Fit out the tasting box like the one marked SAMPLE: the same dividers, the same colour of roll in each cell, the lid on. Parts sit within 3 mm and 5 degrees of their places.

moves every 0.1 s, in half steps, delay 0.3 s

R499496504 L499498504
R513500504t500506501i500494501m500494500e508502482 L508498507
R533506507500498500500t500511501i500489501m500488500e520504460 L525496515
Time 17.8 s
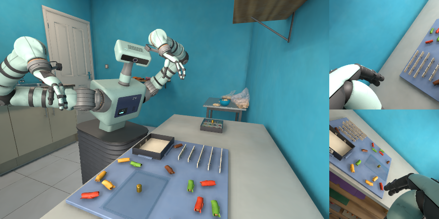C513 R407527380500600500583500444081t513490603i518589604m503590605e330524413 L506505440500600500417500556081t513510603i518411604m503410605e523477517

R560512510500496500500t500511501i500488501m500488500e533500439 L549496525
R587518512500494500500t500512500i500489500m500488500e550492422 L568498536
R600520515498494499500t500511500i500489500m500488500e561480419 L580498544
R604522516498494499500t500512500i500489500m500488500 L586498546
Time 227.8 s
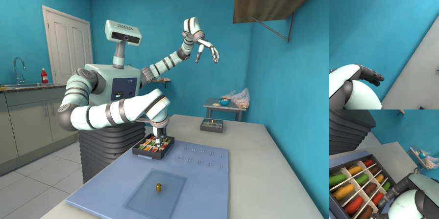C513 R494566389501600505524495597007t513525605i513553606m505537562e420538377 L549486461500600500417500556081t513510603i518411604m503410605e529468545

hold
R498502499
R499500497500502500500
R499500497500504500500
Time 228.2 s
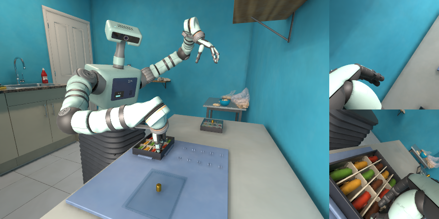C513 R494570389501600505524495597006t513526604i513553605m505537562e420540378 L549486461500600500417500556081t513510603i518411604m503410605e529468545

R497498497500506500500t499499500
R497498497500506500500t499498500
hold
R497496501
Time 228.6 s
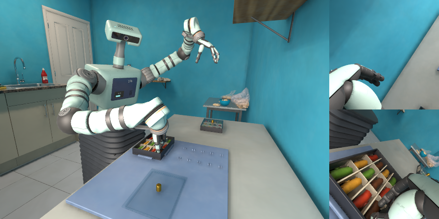C513 R494570388501600505526495596006t513527604i513553605m505537562e420540377 L549486461500600500417500556081t513510603i518411604m503410605e529468545

R497488501t500498501
R497478501
R501462504498498499500t500500501
R503456505498496499500t500501500
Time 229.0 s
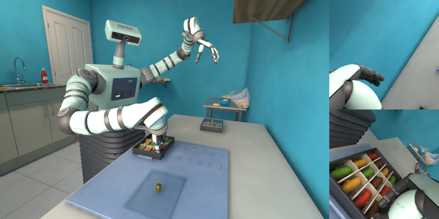C513 R493570388501600505528495596007t512525604i513553605m505537562e419539377 L549486461500600500417500556081t513510603i518411604m503410605e529468545

R501470504
hold
hold
hold
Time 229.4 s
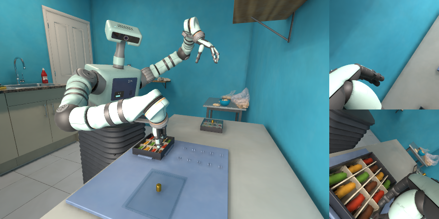C513 R494563388501600504527496596008t512525605i513553605m505537562e420535376 L549486461500600500417500556081t513510603i518411604m503410605e529468545

R490488505
R478478509500502500500e486500497
R453480520502504501500
R432490528502506501500
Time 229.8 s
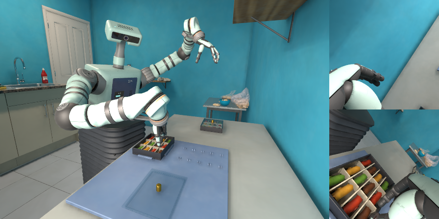C513 R493562388501600504527496596007t512525605i513553605m505537562e419535376 L549486461500600500417500556081t513510603i518411604m503410605e529468545

R429500529500506500500
R437506525500506500500
R454510518
R473512512502502501500 L499498502
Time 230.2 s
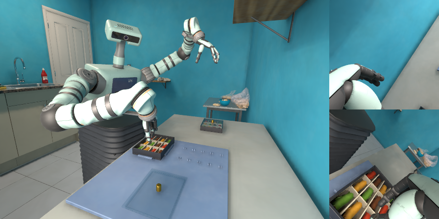C513 R481560393502600504531496595007t512525605i513553606m505537562e406536373 L549486461500600500417500556081t513510603i518411604m503410605e528467545

R487506506
R495500503
hold
hold
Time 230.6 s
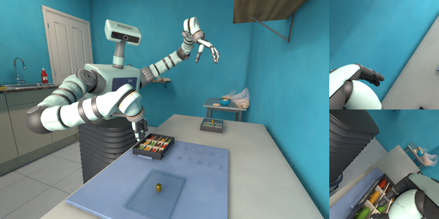C513 R474563395502600504533495594007t512525605i513553606m505537562e398538373 L549486461500600500417500556081t513510603i518411604m503410605e529468545

R499508502
R499520502
R497524501
R497524501
R499520502
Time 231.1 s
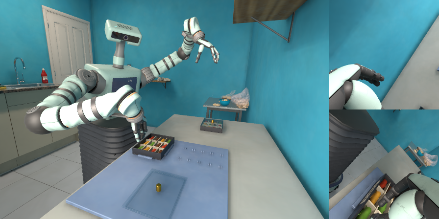C513 R474564395502600504533495594007t512525605i513553606m505537562e398539374 L549486461500600500417500556081t513510603i518411604m503410605e529467545

R499514502
R499506502
R499502502500496500500
R499500502500490500500
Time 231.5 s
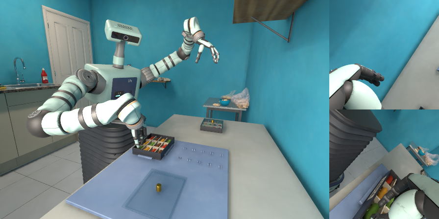C513 R474570395502600505533495594007t512525605i513553606m505537562e398542375 L549486461500600500417500556081t513510603i518411604m503410605e529467545

R499500502500486500500
R497500501500484500500t500499500
R497498501500484500500
R497498501500490500500
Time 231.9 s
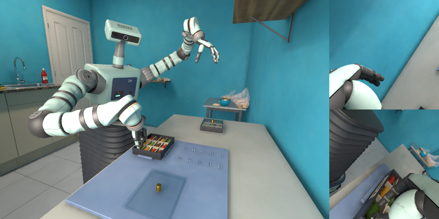C513 R474570396501600504528495596006t513526605i513553606m505537562e399542375 L549486461500600500417500556081t513510603i518411604m503410605e529468545

R499498502
R499488502
R497478501
R499464502500504500500e504488495
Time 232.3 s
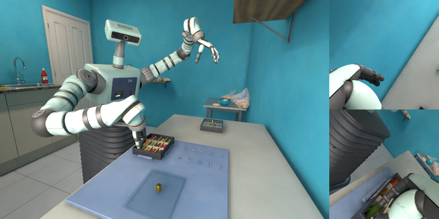C513 R474570395501600505520495598006t513526604i513553606m505537562e401541375 L549486461500600500417500556081t513510603i518411604m503410605e529467545

R499456502500508500500e504486495
R499470504500506500500
R499488502
R499496502
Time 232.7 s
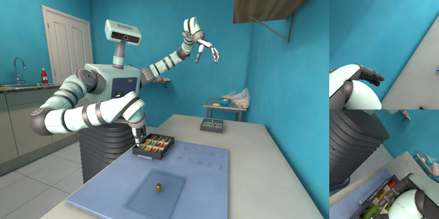C513 R474565395501600505522495598007t513525605i513553606m505537562e401538374 L549486461500600500417500556081t513510603i518411604m503410605e529468545

hold
R499496504
R502486511500502500500
R507478522
R516486541
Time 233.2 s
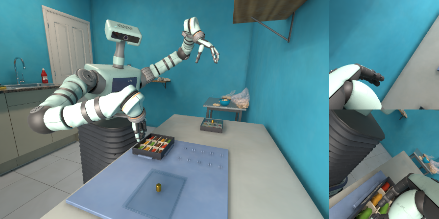C513 R474563396501600505523495597007t513525605i513553606m505537562e401538373 L549486461500600500417500556081t513510603i518411604m503410605e529467545

R521498556500502500500
R518506546
R509512529
R502508513
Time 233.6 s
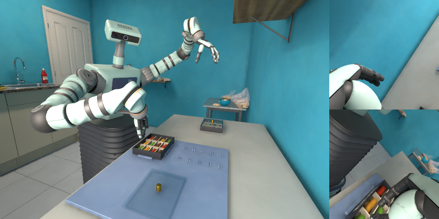C513 R477560402501600505524495597007t513525605i513553606m505537562e405538374 L549486461500600500417500556081t513510603i518411604m503410605e528467545

hold
hold
hold
R499508502
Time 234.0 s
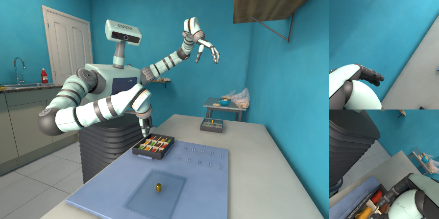C513 R479563407501600505525495597007t513525605i513553606m505537562e406540375 L549486461500600500417500556081t513510603i518411604m503410605e529467545

R501520503
R499524502
R499524504498500499500
R499520504
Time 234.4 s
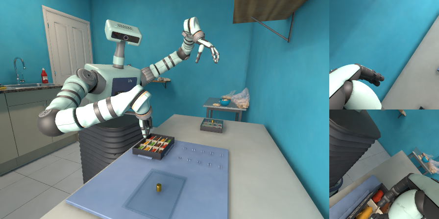C513 R479565407501600505525495597007t513525605i513553606m505537562e406542375 L549486461500600500417500556081t513510603i518411604m503410605e529467545

R499516502
hold
R497502501
R497500501500502500500
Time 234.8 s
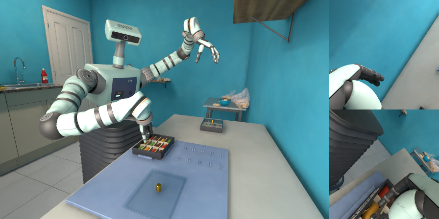C513 R479570407501600504525496597007t513526604i513553606m505537562e405544377 L549486461500600500417500556081t513510603i518411604m503410605e529467545

R499500504
R499500504500502500500
R499498504500502500500
hold
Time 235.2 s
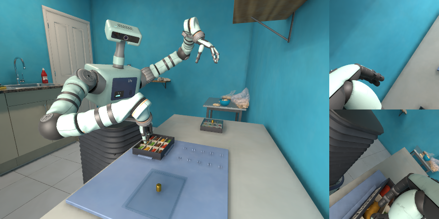C513 R479570408501600504526496596007t513526604i513553606m505537562e405545377 L549486461500600500417500556081t513510603i518411604m503410605e529467545

hold
R497488501
R497476501
R497464501
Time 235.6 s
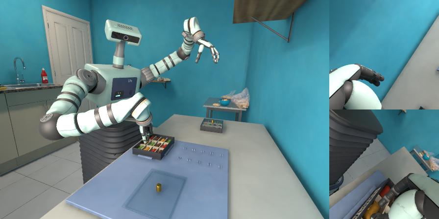C513 R479570408501600504527496596007t513526604i513553606m505537562e405545377 L549486461500600500417500556081t513510603i518411604m503410605e529467545

R497458501
R499470502
hold
hold
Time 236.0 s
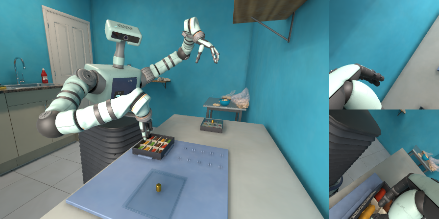C513 R479564408501600504527496596007t512525604i513553606m505537562e406541375 L549486461500600500417500556081t513510603i518411604m503410605e529467545

R497496501
R499494502
R507488504e516504503
R516482508500498500500
R537484517
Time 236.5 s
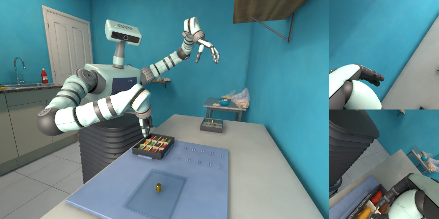C513 R479563408501600504527496596007t512525604i513553606m505537562e406540375 L549486461500600500417500556081t513510603i518411604m503410605e529467545

R557490526
R561498527
R553504524
R537508517
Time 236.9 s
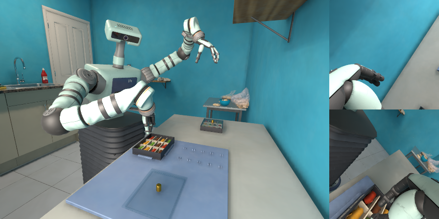C513 R485560410501600504526496597007t512525604i513553606m505537562e415539376 L549486461500600500417500556081t513510603i518411604m503410605e529468545

R520510511
R509506505
R501500503
hold
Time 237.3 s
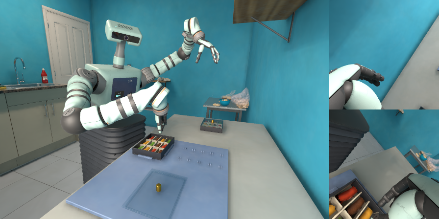C513 R495562414500600504526496597007t512525604i513553606m505537562e424541379 L549486461500600500417500556081t513510603i518411604m503410605e528467545

hold
R497508501
R497520501501500498500
R497524501
R497522503
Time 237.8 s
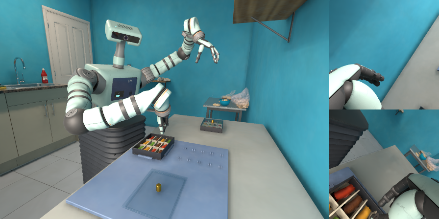C513 R496563415501600504526496596007t512525604i513553606m505537562e424541380 L549486461500600500417500556081t513510603i518411604m503410605e528467545

R497520503
R497516501
hold
hold
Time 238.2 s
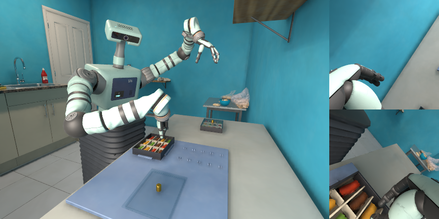C513 R496569415501600505526495596007t512525604i513553606m505537562e422545381 L549486461500600500417500556081t513510603i518411604m503410605e528468545

R499500502
R501500503
hold
R501500503
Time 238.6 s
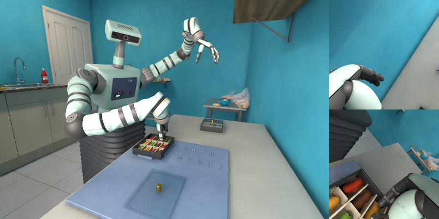C513 R496570415501600504526495596007t513526604i513553606m505537562e422546381 L549486461500600500417500556081t513510603i518411604m503410605e529468545

R500500500500502500500
R498498499
R497488501
R497476501
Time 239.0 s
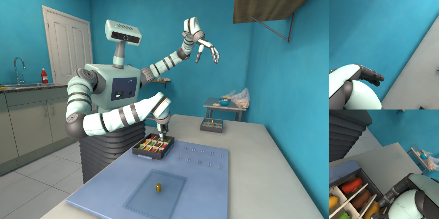C513 R496570415501600504526495596007t513526604i513553606m505537562e423546382 L549486461500600500417500556081t513510603i518411604m503410605e529468545

R500464500
R501456498500498500500
R500470500
hold
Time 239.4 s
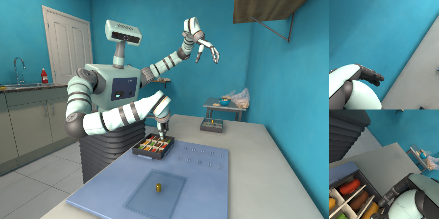C513 R496567415501600504527495596007t513525604i513553606m505537562e423543380 L549486461500600500417500556081t513510603i518411604m503410605e529468545

R497496501
hold
R498496499t500498500i500502500
R499488489498506499500t500494500i500506500e500502500
R498478474498514499500t500495500i500505500
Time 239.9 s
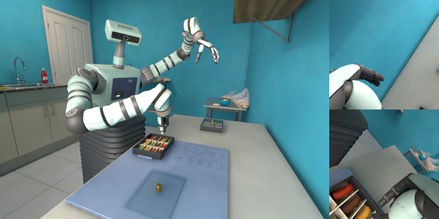C513 R497563415501600505526495596007t513525604i513553606m505537562e424541380 L549486461500600500417500556081t513510603i518411604m503410605e529468545

R496482450500524500500
R496490425500532500500
R494496411497536501500
R495496410497538501500
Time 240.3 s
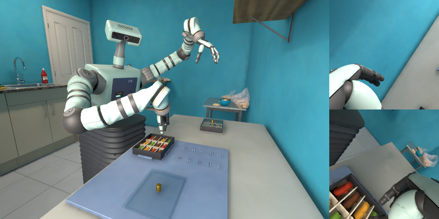C513 R497560409502600504536496593014t512521605i513558606m505537563e421539378 L549486461500600500417500556081t513510603i518411604m503410605e528468545

R495496410498538499500
R497496410498536499500
R497496410497536501500
R495498410497538501500
